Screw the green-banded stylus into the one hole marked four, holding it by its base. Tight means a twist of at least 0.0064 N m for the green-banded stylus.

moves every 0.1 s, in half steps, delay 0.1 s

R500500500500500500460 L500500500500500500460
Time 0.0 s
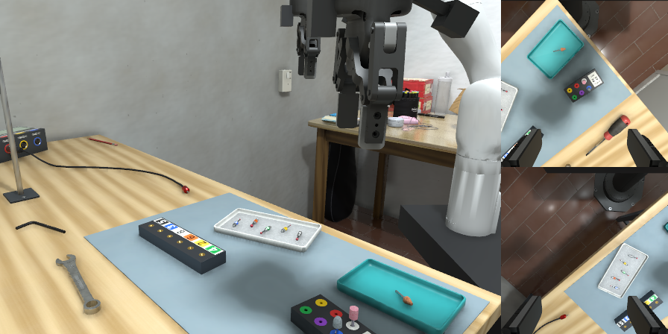C517 R529515453500600500501500400085e595435496 L528522348500600500501500400085e589429300

R495510493500494500460 L495500505503492497460
R489526483500484500460 L487502512508478491460
R482548470500474500500 L476504515514462483500
R477566456500464500500 L470504524519450476460
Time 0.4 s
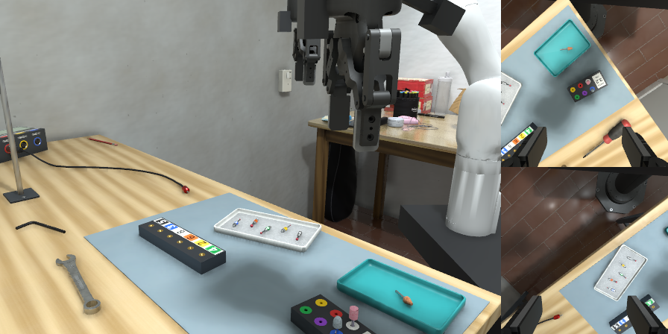C517 R527521449500600500512500401074e588437497 L526522351506600506517505402063e584431301

R470582447500454500460 L464504527520442472460
R467590442500448502460 L463504531519440467466
R466596438500446502468 L461504529518440463500
R466596438500446502500 L463506529515442460500
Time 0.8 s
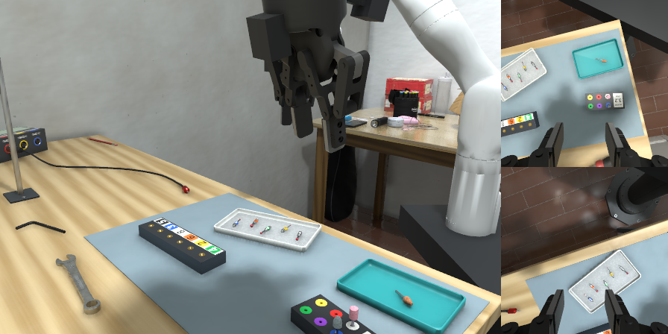C517 R520540436501600500548500412034e568448497 L518523357523594526560508421045e569439300

R468594440500448502500 L464504527511446457500
R467590442500450502500 L466504527509448457500
R473584451500458502500 L466504526507452457500e434558502
R482574468500472502500 L468504526505458456500e437562507
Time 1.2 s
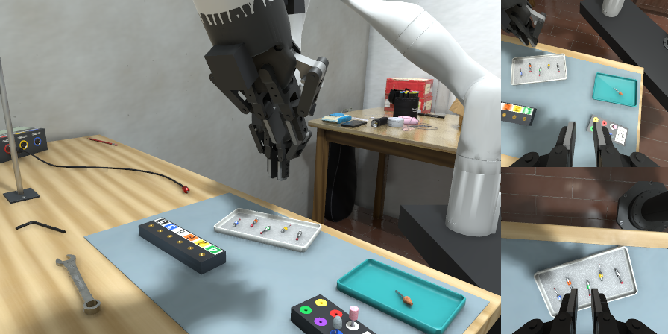C517 R513560424501600500577500436015e549462491 L510523363537582544586488450015e554451301

R490566481500482502500 L472504527505462458500e440562504
R494552491 L475502521504468462500
R498538498500498502500 L481502514502474470500
R500520500 L490502510502486482500
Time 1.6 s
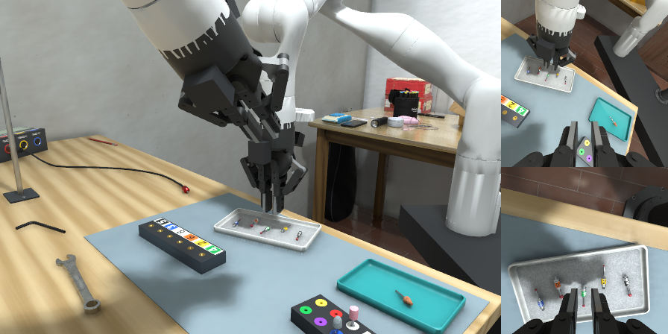C517 R512572422500600500582500442015e543469489 L504524367546569555589463472015e543463301

L497500503501496494500
hold
hold
hold
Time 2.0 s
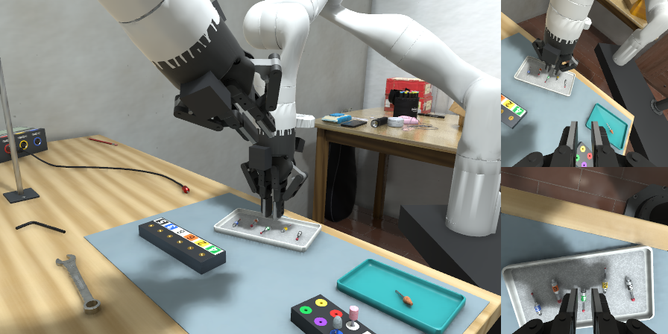C517 R512573421500600500582500442015e543469489 L504524368547568557588461474015e542465301

hold
R498508500
R498516500
R500520500500498500500
R498514500
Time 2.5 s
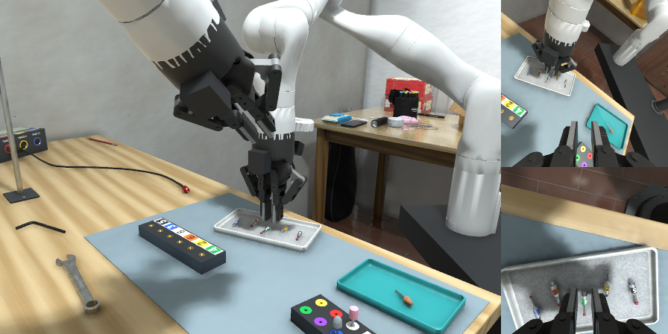C517 R512576422500600500582500443015e542470489 L504524368547568557588461474015e542464301

R500512500
R500510500
R500508500
R500506500
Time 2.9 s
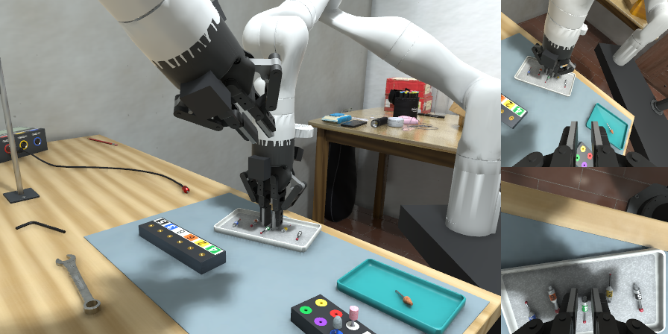C517 R511578422500600500582500443015e541472489 L504524368547568557588461474015e542464301

R500504500
R500504500
hold
R500502500500500500485
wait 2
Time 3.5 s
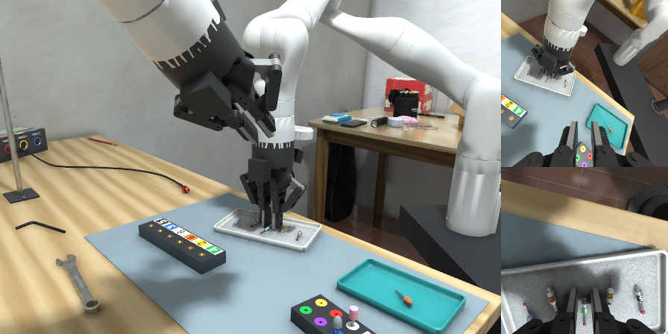C517 R511579422500600500582500443015e541472489 L504524368547568557588461474015e542464301

hold
hold
hold
hold
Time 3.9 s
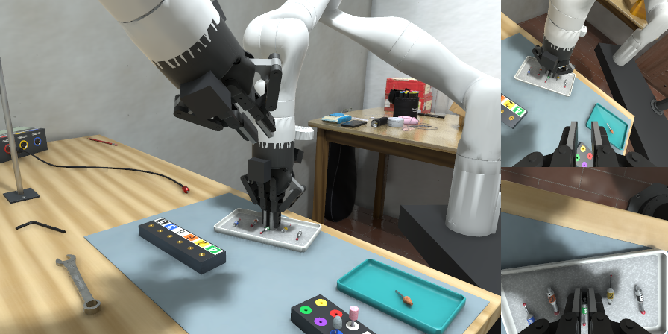C517 R511579421500600500582501443006e541472489 L504524368547568557588461474015e542464301

hold
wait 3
R500484500 L497502505498494491500
R500466498498500500500 L496506511495486483500
R502448488493502505500e523476515 L504516519489478475500
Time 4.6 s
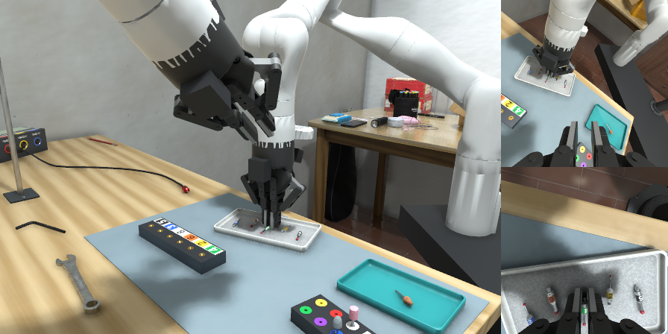C517 R511577421500600500582500443006e543470490 L503524369548567557587457477015e540467301

R511442476487502512500e533472527 L513522525481470472500
R519440459475504519500e539480549 L522530531476466468500
R526446444466504526500e546482561 L524532530474464468500
R527450440463506529500e556472553 L524532530474464468500
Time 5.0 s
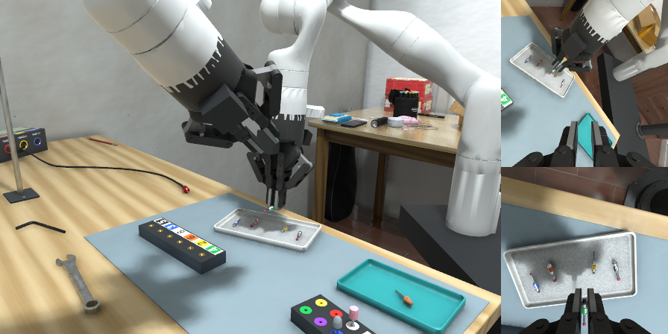C517 R514564415489598487581501441006e551465498 L507530374549564559577437505015e542465305

R527452438464504527500 L523528527476468470500
R526458446466504526500 L521526525477470475500
R522464456469502520500 L518524522480474479500
R520468461474502517500 L517518518483478482500
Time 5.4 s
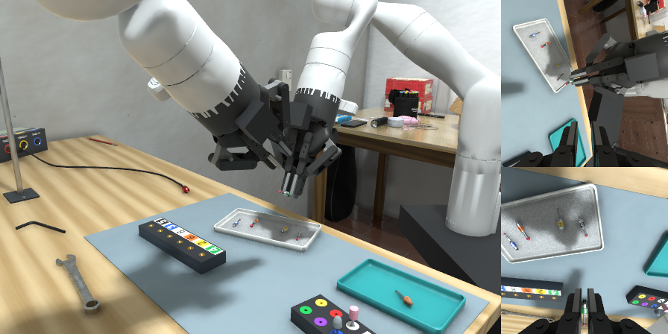C517 R520554402469588464578502437006e562457504 L512536380549564559557425534015e545463309

R515474466479502514500 L511518515485482483500
R514478470483500513500e537464489 L512514513489486485500
R508486483488500510500e531472490 L508512510492490490500
R506494493493500505500e515490499
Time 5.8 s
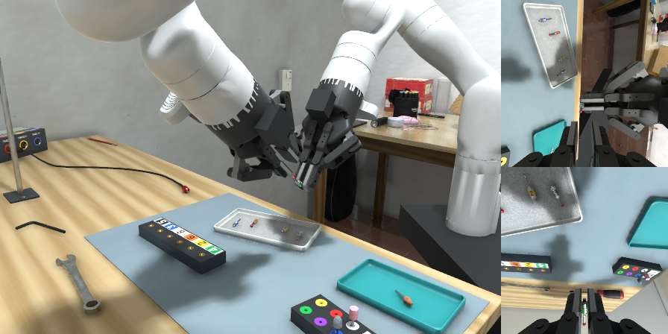C517 R523549395460578452577501437006e570450502 L515540383549564559542423548015e545463312

Re503498503 L500498502500498500500
hold
hold
L505508507
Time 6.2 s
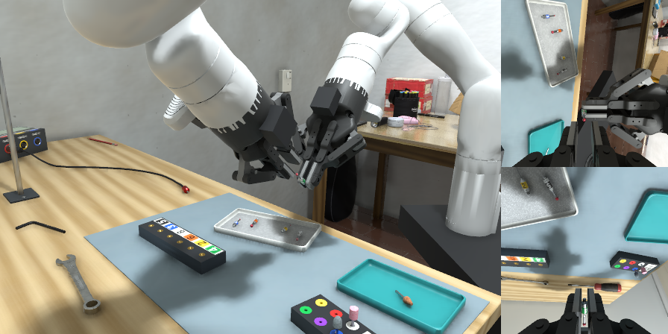C517 R524549395459576450577500436006e570450502 L515540384549564559541423550015e546462312

L511516515498502502500
L518522520
L518522520
L515520517
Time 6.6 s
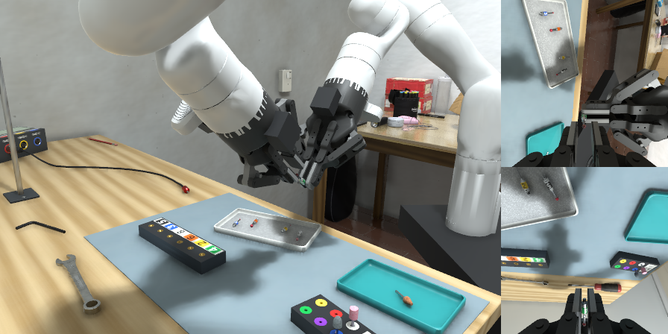C517 R524549395459576450577500436006e570450502 L517543387549565558542424550015e546462314

L515514515
L506508509
hold
hold
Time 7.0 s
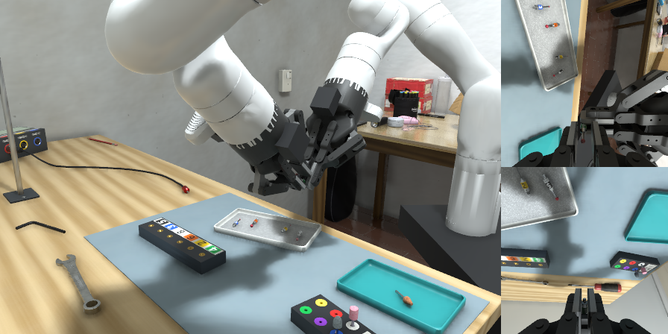C517 R524549395459576450577500436006e570450502 L519546390549565558542424550015e547462315

L500500500500500500485
hold
hold
hold
hold
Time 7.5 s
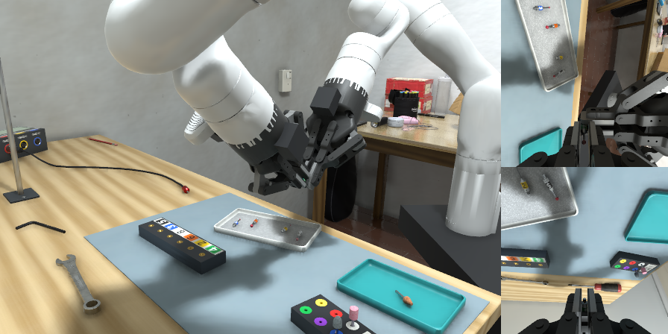C517 R524549395459576450577500436006e570450502 L519546390549565558542424550006e547462315

hold
R500500500500500500510
R500500500500500500509
hold
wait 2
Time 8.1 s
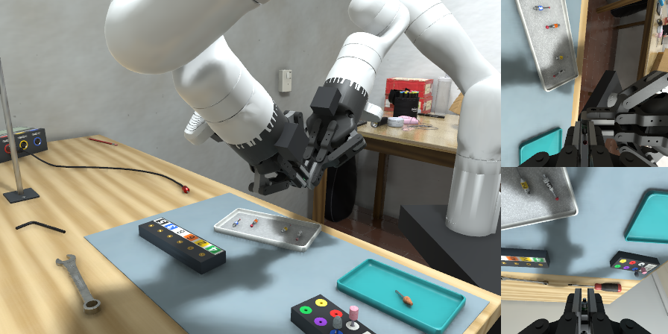C517 R524549395459576450577500436015e570450502 L519546390549565558542424550006e547462315

hold
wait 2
R507490508 L492490490
R515478515 L482482480498498500500
R523466525 L468484479487494501500
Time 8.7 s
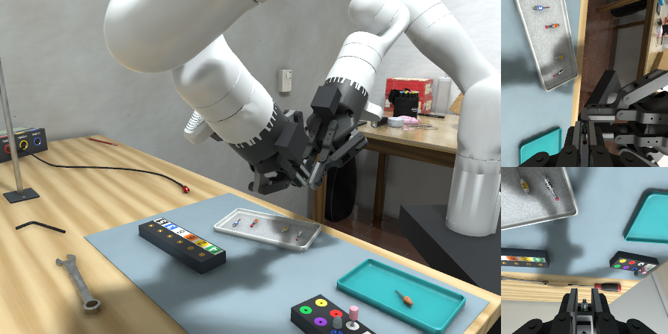C517 R525547396459576451577500436015e574448504 L518545388549565558542424550006e547462314

R528460532 L460498487477490503500
R531464535 L455514499466484507500
R532470533 L446530503457476511500
R529482527 L445532509454472513500
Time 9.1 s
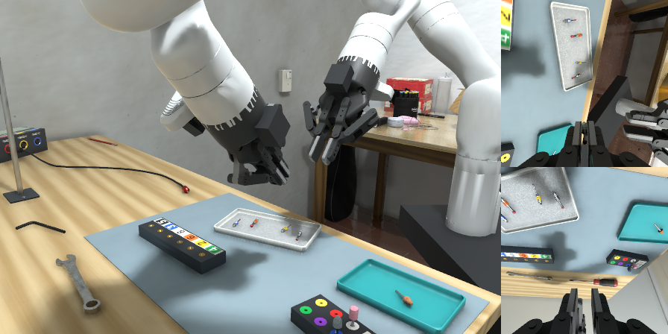C517 R531539403458576451577501436015e585448514 L509545386541578548537438569006e548464322

R524494519 L443532510454470515500
R516498512 L441534508455468519500
L443534508457468521500
L443532508461468522500
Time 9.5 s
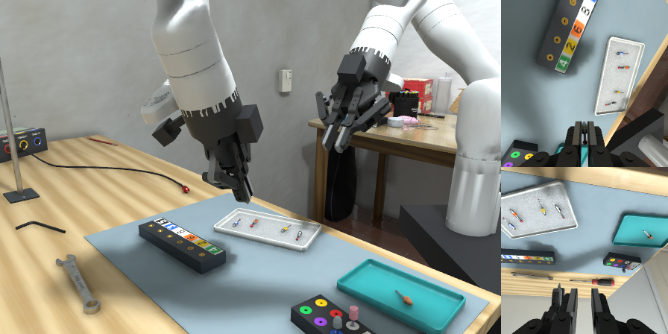C517 R536537407459576450577500436015e589449518 L496553387522594526523469592006e550470336

L445532509462466523500
R500500500 L452536506469470522500
L464538507477480520500
L479538504485488511500
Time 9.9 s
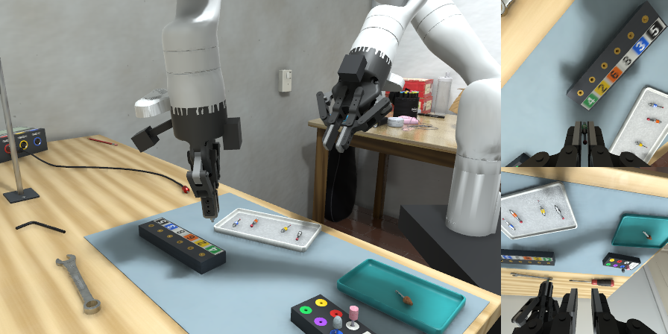C517 R536537407459576450577500436015e589449518 L485560388504600504504495600006e551479348

L491534502
L498524500
L500510500500500502500
hold
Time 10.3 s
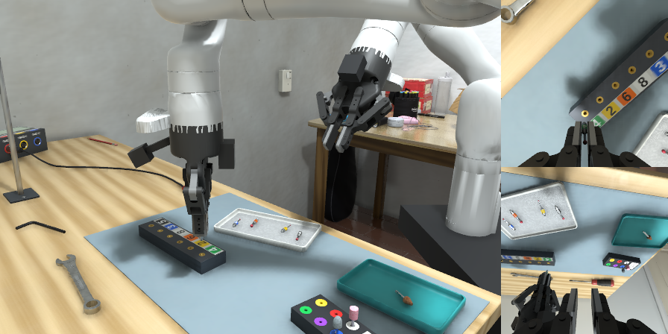C517 R536537407459576450577500436015e589449518 L483566388501600500500500600006e551482350

hold
hold
L500502500
L500502500
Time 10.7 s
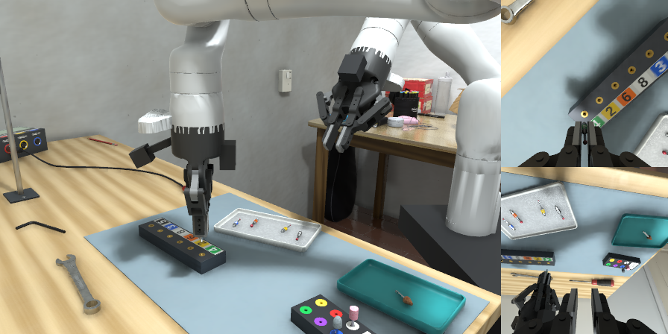C517 R536537407459576450577500436015e589449518 L483566389500600500500500600006e552481350

L500502500
L500502500
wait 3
L500506500
L500512500
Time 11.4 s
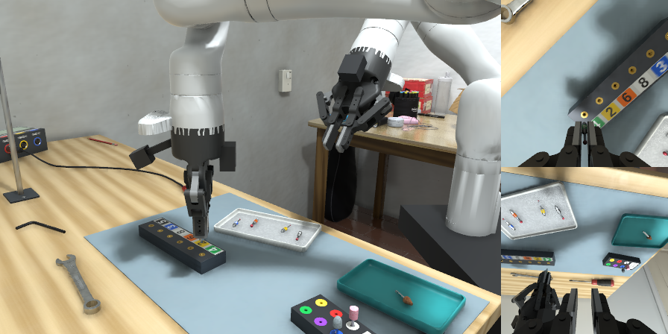C517 R536537407459576450577500436015e589449518 L483566389500600500500500600006e552482351

L500518500
L502520500
L502516500
L500510500
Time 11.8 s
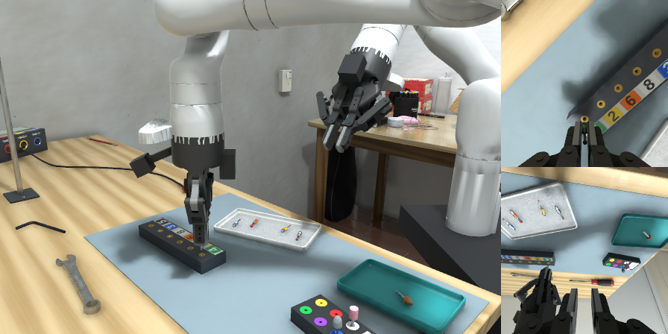C517 R536537407459576450577500436015e589449518 L483570389500600500500500600006e552482351

L498506500
L500504500
L500504500
L500504500
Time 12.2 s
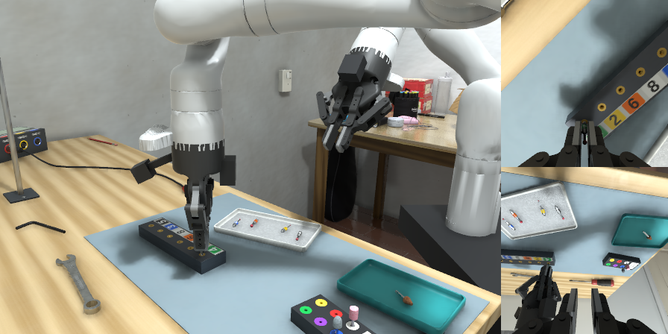C517 R536537407459576450577500436015e589449518 L483572389500600500500500600006e552482351

hold
hold
L500504500500522500500
L500504500500546500500e502500502
L500504500500554500500
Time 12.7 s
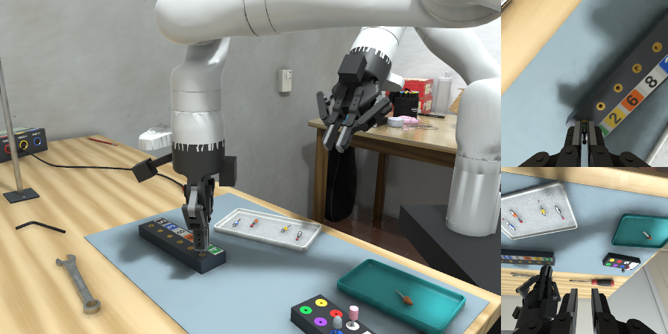C517 R536537407459576450577500436015e589449518 L483572389500600500517500598006e552482351

L500504500500554500500
L500504500500554500500
L500504500500554498500
L500504500500554498500
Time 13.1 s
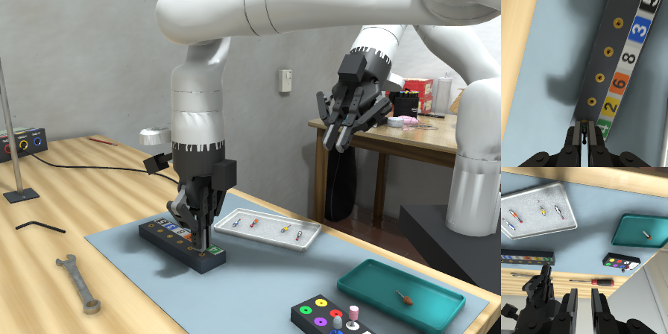C517 R536537407459576450577500436015e589449518 L483572389500600500556501583006e551482350

L500504500500554500500
L500504500500554500500
L500504500500554500500
L500504500500554500500
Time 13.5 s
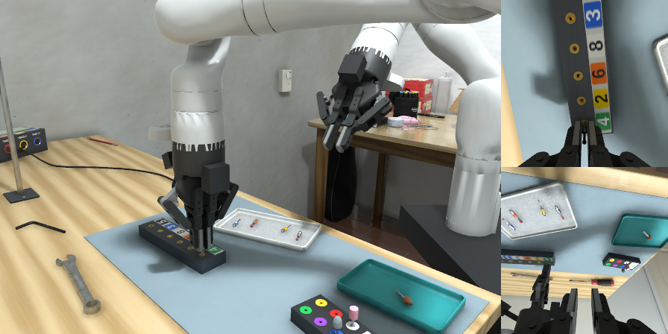C517 R536537407459576450577500436015e589449518 L483572389499600500585501553006e550482349

L500504500500554498500
L500504500500554498500
L500504500500554500500
L500504500500554500500
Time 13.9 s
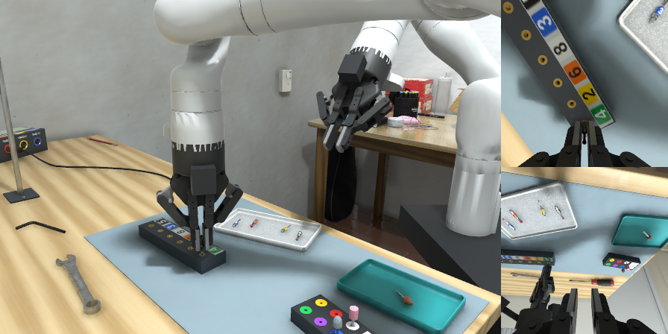C517 R536537407459576450577500436015e589449518 L483572389499600499599501515006e549481348

L500504500500554498500
L500504500500554498500
L500504500500552500500
L500504500500552500500
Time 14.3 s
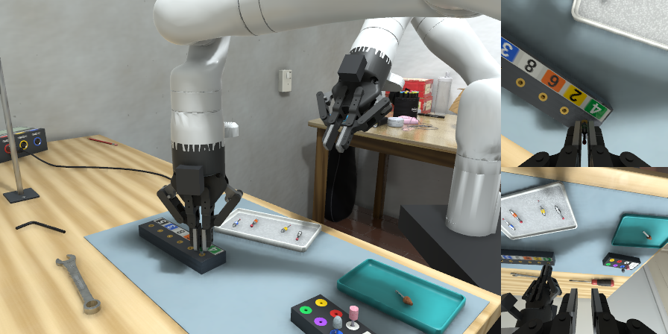C517 R536537407459576450577500436015e589449518 L483572389500600500596500474006e548481346

L500504500500554500500
L500504500500554500500
L500504500500554498500
L500504500500554498500
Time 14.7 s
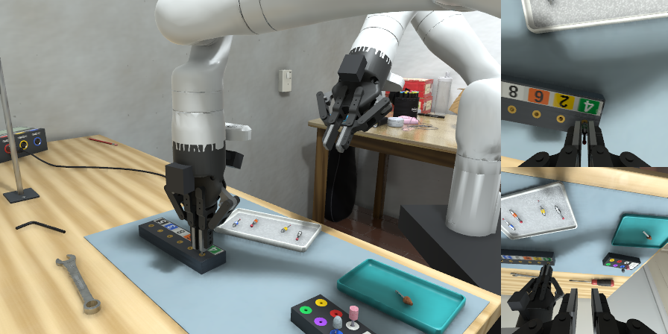C517 R536537407459576450577500436015e589449518 L483572389500600500578500437006e547481344

L500504500500554500500
L500504500500554500500
L500504500500554500500
L500504500500554500500
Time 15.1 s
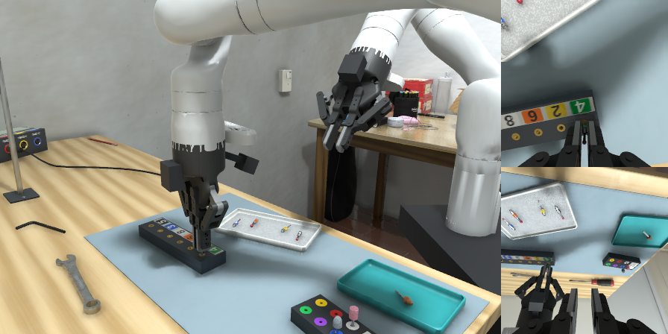C517 R536537407459576450577500436015e589449518 L483572389500600500545500411006e547481343

L500504500500554500500e498504502
L500504500500554500500
L500504500498554500500
L500504500498554500500
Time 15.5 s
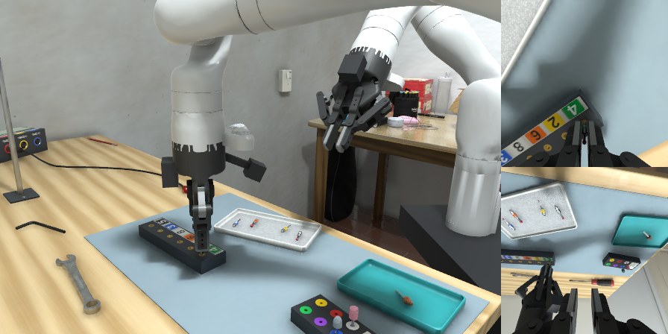C517 R536537407459576450577500436015e589449518 L483572389500600500505500400006e546481342

L500504500500550500500
L500504500500530500500
hold
hold
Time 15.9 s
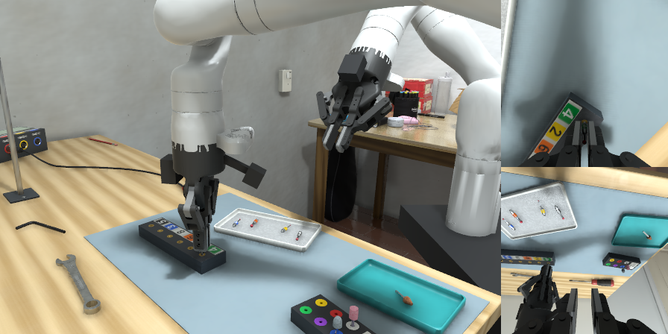C517 R536537407459576450577500436015e589449518 L483572389500600500481500402006e546481342

L500504500500500500510
L500504500500500500509
hold
hold
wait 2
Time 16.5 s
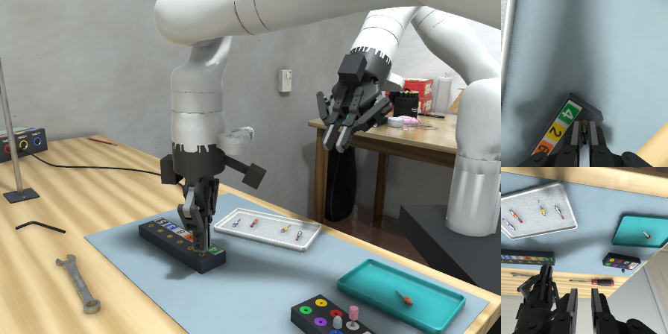C517 R536537407459576450577500436015e589449518 L483572389500600500481500402015e545482342

L500498500500496500500
L500498500500478500500
L500498500500458500500e508500510
L500500502500448500500e508498512
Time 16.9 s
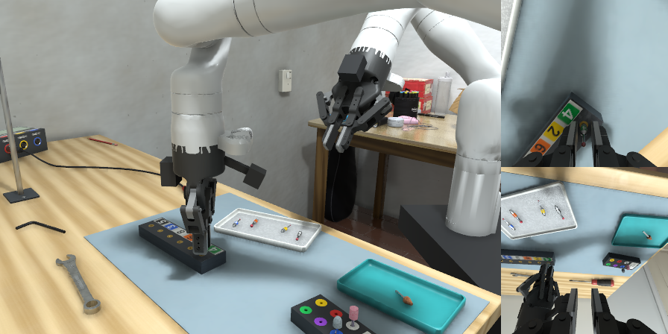C517 R536537407459576450577500436015e589449518 L483572388500600500498500400015e546482343

L500498502500446500500e507498508
L498500500500448500500
L500500500500448500500
L502502500500448500500
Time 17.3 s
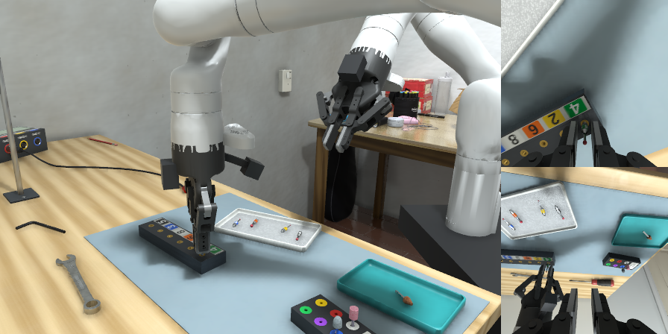C517 R536537407459576450577500436015e589449518 L483572389500600500539500408015e547482344

L500500500500448500500
L498498500500448500500
L500500500500448500500
L502502500500448500500
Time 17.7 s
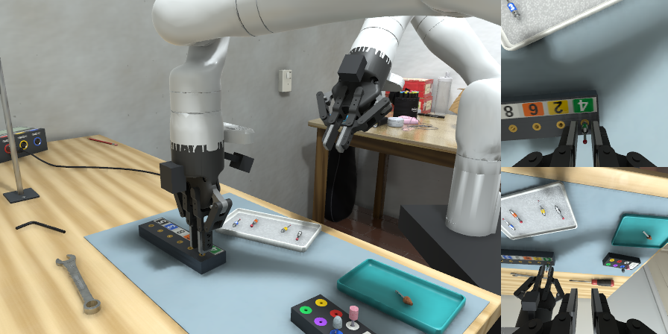C517 R536537407459576450577500436015e589449518 L483572389500600500572500431015e548482345

L500500500502448500500
L500498500502448500500
L500500500500448500500
L500500500500448500500
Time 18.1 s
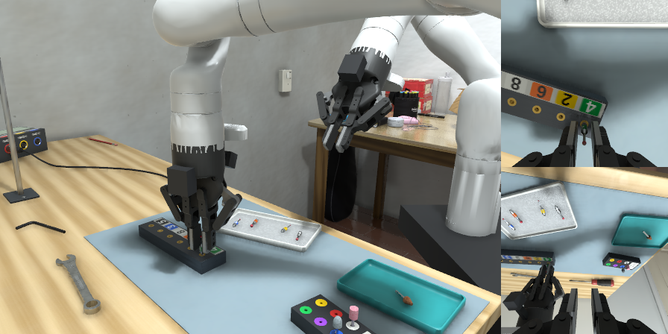C517 R536537407459576450577500436015e589449518 L483572389500600500594500465015e548481346

L500500500500448500500
L498500500500448500500
L500500502500448500500
L500502498500448500500
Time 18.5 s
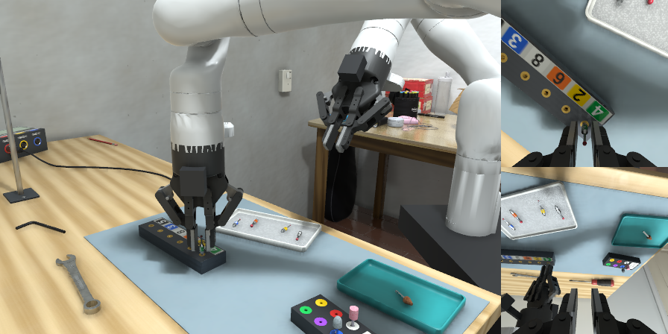C517 R536537407459576450577500436015e589449518 L483572389500600500600500505015e549482347

L502500500500448500500
L500498500500448500500
L500498502500448500500
L498500498498448500500
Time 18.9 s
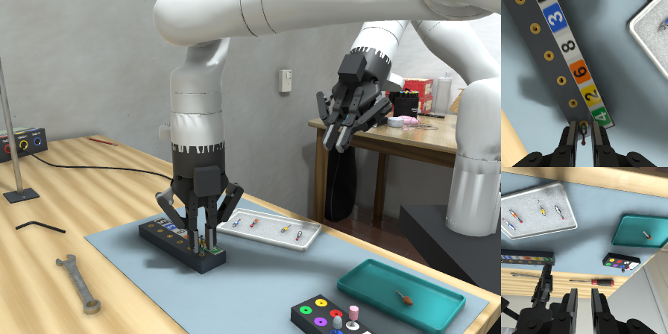C517 R536537407459576450577500436015e589449518 L483572389500600500590500545015e550482348

L500502500500448500500e509502514
L500502500500448502500e510500512
L500498500500448502500e507500508
L500498502500448500500
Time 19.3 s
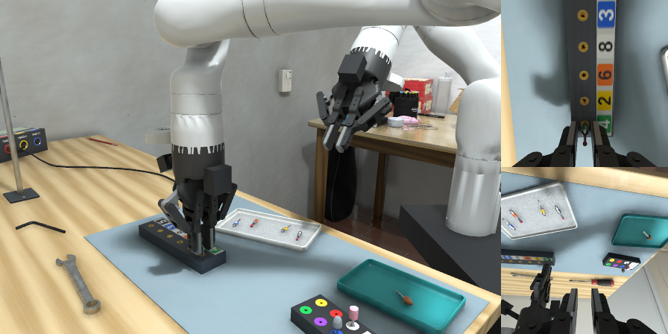C517 R536537407459576450577500436015e589449518 L483572389500600500565500576015e551482351

L500500500500448500500
L500502500500448500500
L500500500500448500500
L500500500500448500500
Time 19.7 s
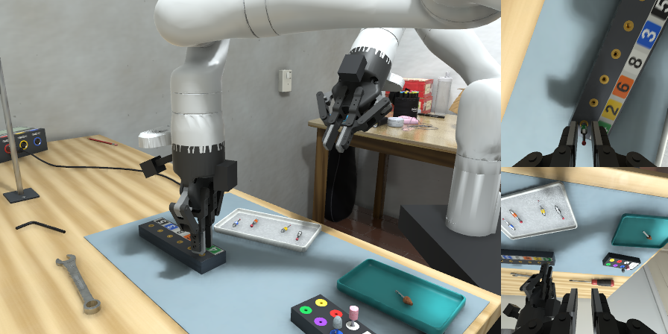C517 R536537407459576450577500436015e589449518 L483572389500600500529500596015e552483352

L500500500500448500500
L500500500500448500500
L500500500500448500500
L500500500500448500500
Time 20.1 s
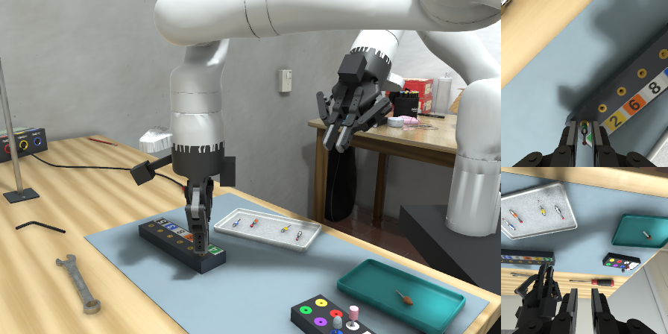C517 R536537407459576450577500436015e589449518 L483572389500600500488500599015e552483353

L500500500500450500500
L500500500500448500500
L500500500500448500500
L500500500500448500500
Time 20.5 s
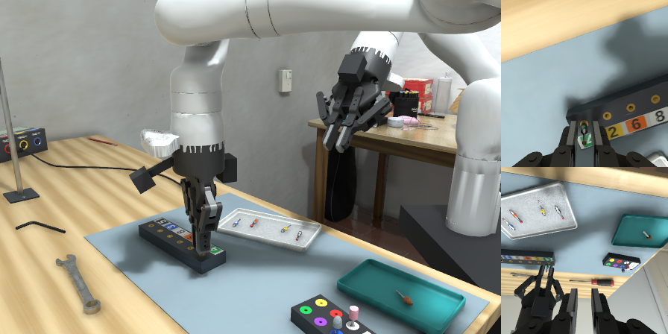C517 R536537407459576450577500436015e589449518 L483572389500600500450500587015e553483354

L500500498500448500500
L502500500500448500500
L500500500500448500500
L500500500500448500500e506516518
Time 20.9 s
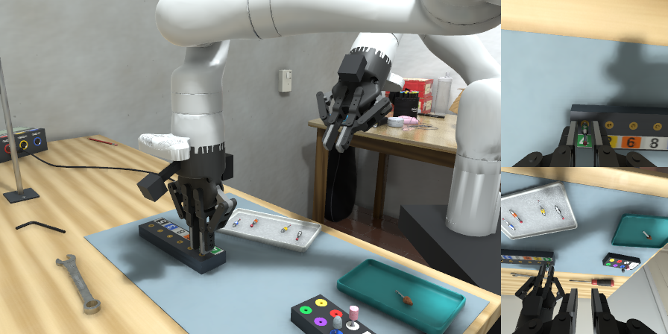C517 R536537407459576450577500436015e589449518 L483572389500600500420499560015e554483355

L500500500498448500500e509522524
L502500502500450500500e508518520
L500500500500450500500e506510511
L500502498500448500500e501508506
